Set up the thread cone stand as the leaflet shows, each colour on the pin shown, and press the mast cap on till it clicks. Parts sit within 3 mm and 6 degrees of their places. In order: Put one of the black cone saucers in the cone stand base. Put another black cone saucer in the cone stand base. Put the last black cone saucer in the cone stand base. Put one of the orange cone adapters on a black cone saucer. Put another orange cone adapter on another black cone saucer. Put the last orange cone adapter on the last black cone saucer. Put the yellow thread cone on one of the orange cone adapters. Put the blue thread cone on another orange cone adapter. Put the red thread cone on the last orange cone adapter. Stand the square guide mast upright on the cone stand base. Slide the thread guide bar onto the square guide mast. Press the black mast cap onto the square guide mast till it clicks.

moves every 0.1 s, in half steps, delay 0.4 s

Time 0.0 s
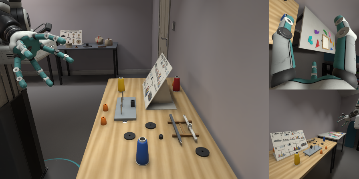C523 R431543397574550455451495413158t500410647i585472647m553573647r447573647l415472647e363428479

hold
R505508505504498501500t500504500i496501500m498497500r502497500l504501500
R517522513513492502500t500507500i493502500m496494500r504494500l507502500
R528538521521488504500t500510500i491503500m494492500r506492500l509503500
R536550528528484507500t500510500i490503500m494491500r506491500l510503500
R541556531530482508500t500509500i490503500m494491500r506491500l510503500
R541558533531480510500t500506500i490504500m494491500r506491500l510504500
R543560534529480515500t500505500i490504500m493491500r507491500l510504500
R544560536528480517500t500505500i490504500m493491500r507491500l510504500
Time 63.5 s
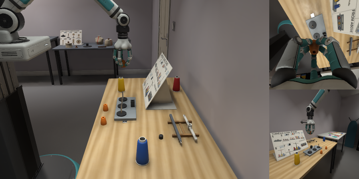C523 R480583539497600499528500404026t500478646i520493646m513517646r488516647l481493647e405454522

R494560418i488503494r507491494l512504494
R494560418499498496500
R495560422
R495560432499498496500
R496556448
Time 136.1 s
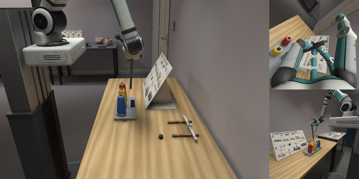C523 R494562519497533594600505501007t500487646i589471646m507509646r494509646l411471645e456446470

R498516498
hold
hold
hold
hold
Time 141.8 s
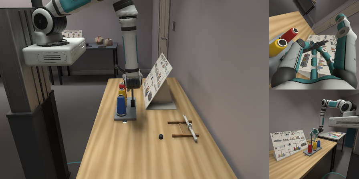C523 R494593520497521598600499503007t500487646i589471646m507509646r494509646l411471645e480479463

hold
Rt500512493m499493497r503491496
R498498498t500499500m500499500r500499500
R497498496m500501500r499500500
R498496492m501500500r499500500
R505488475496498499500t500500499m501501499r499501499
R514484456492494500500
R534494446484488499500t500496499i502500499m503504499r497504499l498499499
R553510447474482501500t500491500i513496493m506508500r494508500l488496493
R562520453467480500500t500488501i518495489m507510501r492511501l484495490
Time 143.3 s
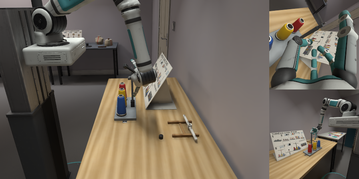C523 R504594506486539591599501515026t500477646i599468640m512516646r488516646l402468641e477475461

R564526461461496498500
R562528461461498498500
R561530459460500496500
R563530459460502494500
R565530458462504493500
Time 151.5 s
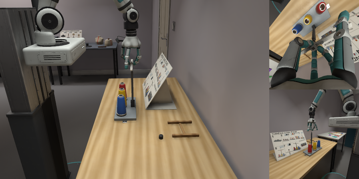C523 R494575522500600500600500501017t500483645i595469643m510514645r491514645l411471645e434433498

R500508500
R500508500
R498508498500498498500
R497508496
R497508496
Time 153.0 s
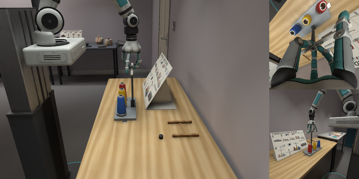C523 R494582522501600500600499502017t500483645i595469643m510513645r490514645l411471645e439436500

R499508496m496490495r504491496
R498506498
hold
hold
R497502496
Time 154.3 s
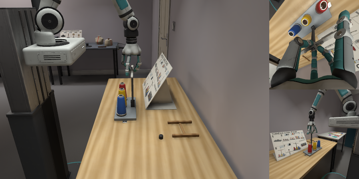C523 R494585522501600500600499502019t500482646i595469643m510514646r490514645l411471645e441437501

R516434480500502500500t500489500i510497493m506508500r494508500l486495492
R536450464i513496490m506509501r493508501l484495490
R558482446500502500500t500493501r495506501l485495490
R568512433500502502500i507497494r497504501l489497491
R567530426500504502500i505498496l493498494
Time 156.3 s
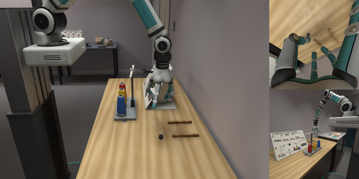C523 R528603457499600501600501495045t500469647i613464629m518525647r482525646l388464629e468457471

R498582492
R498568498500500500500
R498546500
R498526500
hold
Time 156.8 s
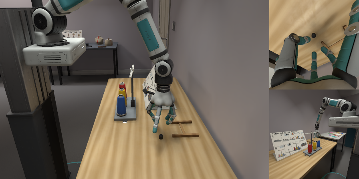C523 R529626446500600500600500494045t500469647i613464629m518525647r482525646l388464629e477474462

hold
hold
hold
R498514498t500502500m499499500r501499500
R498528498t500505500m497496500r503496500
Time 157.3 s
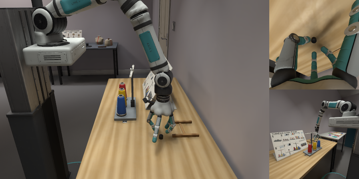C523 R528635446500600500600500494045t500469647i613464629m518525647r482525646l388464629e481483461

R498534500t500505500
R498534500t500505500m497496500r503496500
R498530500t500501500m499499500r500499500
R498522500t500505498i498500502m497496498r502497498l501500501
R498512500t500501500i500499500m499499500r501499500l499500500
Rt500502499i500500501m499498499
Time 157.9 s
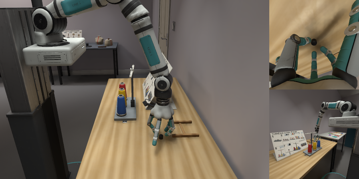C523 R528640446500600500600500494038t500473647i613464629m516522647r484522646l388464629e482487460

Rt500504498i497501503m497497499r503497499l503501502
Rt500509496i494502505m495493497r505493497l506502505
Rt500499501i500500499m500501501r500500501l499499499
Rt500499503m500500502r500499502
Rt500499503m500499502r500499502
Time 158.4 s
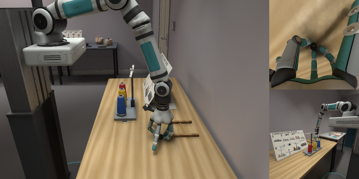C523 R528645446500600500600500494031t500477646i613463629m514519646r486520646l387463629e484492460

Rt500503501m498497501r502497501
Rt500505500m497496500r503496500
Rt500505500m497496500r503495500l499500499
Rt500505500m497495500r504495500
Rt500504498m497496498r503496498
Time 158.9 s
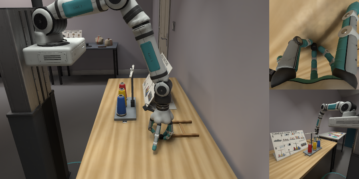C523 R528645446500600500600500494025t500480647i608465634m512517647r488517647l389464631e484492460

Rt500512492i502499498m493491493r507490493l502501501
Rt500520486i499500501m489485487r511485487l504502504
R498494500t500522485i496501503m488484487r512484487l506502505
R499474504i495502504l506502505
R500452512t500520487i495502504m489485489r513485488l506502504
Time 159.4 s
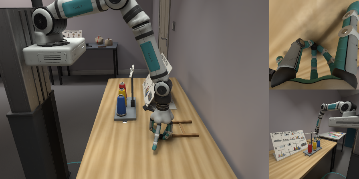C523 R528645446500600500600500494017t500484648i608465633m510513648r490514648l389464631e484492460

R507434535i494502504l505502504
R512422559500498500500l504501503
R509416574i497501502l505501503
R503418579500498500500i496501502l501500501
R499420578i496502503r514486488
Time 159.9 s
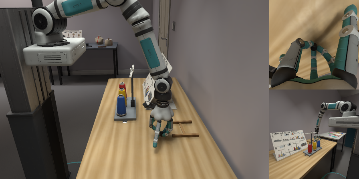C523 R529640448500600500600500494014t500486646i603466637m508512646r490512646l397467637e483487461

R493420579l501500501
R487420578500498500500i497501502l501500501
R481422577i500500499l500501500
R474424576502498502500
R470426575502498502500i500500499l498500499
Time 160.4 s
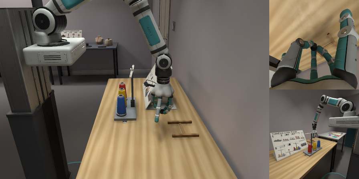C523 R531619466500600500600500495014t500486646i596468642m509512646r490512646l401468640e477469474

R464426574i496501502
R458426574500498502500i494502503
R451428571
R446432568502496500500
R440434565
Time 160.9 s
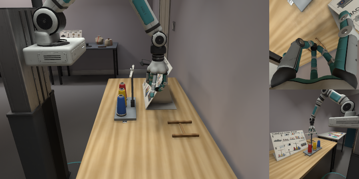C523 R526598488500600500600500497014t500486646i595469642m509512646r490512646l403469642e465453487

R435434562
R428436557500498502500
R425446552
R431482542502498502500
R445518529
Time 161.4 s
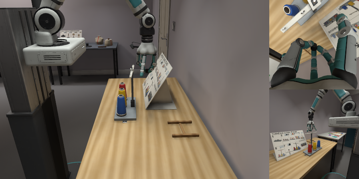C523 R513579508501600500600499499014t500486646i589471645m509512646r490512646l401468641e447439494

R468532514
R489528504500500502500
R498518498
hold
hold
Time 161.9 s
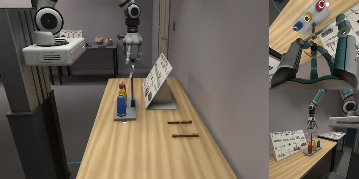C523 R495571521501600500600499501014t500486646i589471645m509512646r490512646l401468641e432432497

hold
hold
Rr515486487
hold
R497498496
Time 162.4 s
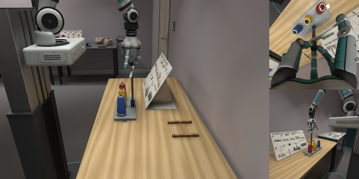C523 R493576522500600500600500501014t500486646i589471645m509512646r490512646l401468641e434433498

hold
hold
hold
R500500498
R499506496
R497510496
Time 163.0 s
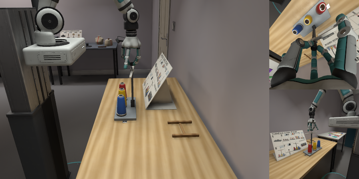C523 R493576522500600500600500501014t500486646i589471645m509512646r491513646l401468641e434433498

R497510496
R498508498
R498508498
R498510498
R497510496
R497510496
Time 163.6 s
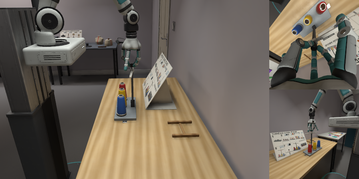C523 R493578522500600500600500501014t500486646i589471645m509512646r491513646l401468641e436434498

R498508498
R498512498
R498516498m487486489r513486489
R497518496
R495522497m488485489r511485489
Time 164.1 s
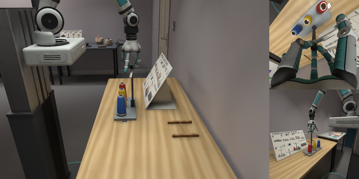C523 R493580522500600500600500501014t500486646i589471645m509512646r491513646l401468641e438435499

R500500498500500500500
R497498496
hold
hold
hold
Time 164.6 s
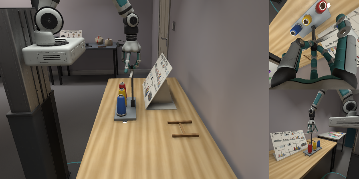C523 R494581522501600500600499501013t500485646i589471645m509511645r491512645l401468641e439435500

hold
R498498498
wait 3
Rt500519488m489485489
Rt500509495m495493495r506493495
Rt500499500m500500501r500500501
Rm500501500r500501500
Rm500501500r500501500
Rt500500499m500501499r500501499
Rt500499499m501501499r499501499
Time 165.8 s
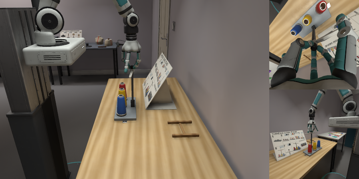C523 R494580522500600500600500501014t500485646i589471645m509512646r490512646l401468641e438435499

Rt500495500i503499499m504505500r497504500l498499499
Rt500489500i512496493m507509500r495509500l494498495
Rt500488501i513496492m507510501r494511501l491497493
Rt500491501i516495489l490496492
Ri512496492l492497493
Rt500498500i509497494l495498495
Ri506498495m501501500
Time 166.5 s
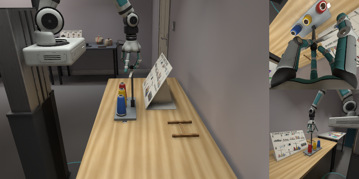C523 R494581522500600500600500501027t500479646i592470644m513517646r487517646l400468640e438435499

R497498496i503499497l496499496
Ri503499497l498499498
hold
hold
R496510501500496500500i503499497l496499496
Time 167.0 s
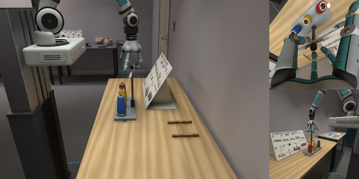C523 R494581522500600500600500501045t500469646i610464632m518524647r482525647l391465633e438435499

R496524503500492500500
R496530503500490500500
R496530503500492500500l498499498
R498524500500496500500
R498518498500498500500
R498510498500494500500l496499496
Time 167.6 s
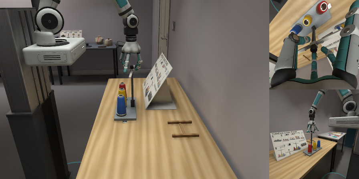C523 R493583522500600500600500503046t500469646i611464631m518525647r482525647l391465633e440436500

R498502500500490500500
R498498500500488500500
R498498500500488500500l498499498
R498498498502490500500
R498498498502492500500
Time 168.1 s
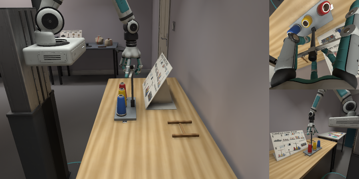C523 R493589523500600500600500509046t500469646i611464631m518525647r482525647l392465633e445439503

R498498498500494500500l496499496
hold
hold
R499494496500506500500
R501486494500512500500
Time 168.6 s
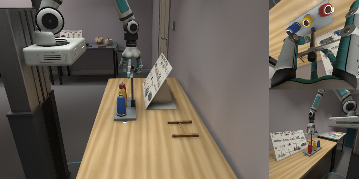C523 R493589523500600500598500518046t500469646i611464631m518525647r482525647l392465633e445439503

R500468492500512500500
R498450492500510500500
R496434493
R495426497502502498500
R491426508505500493500
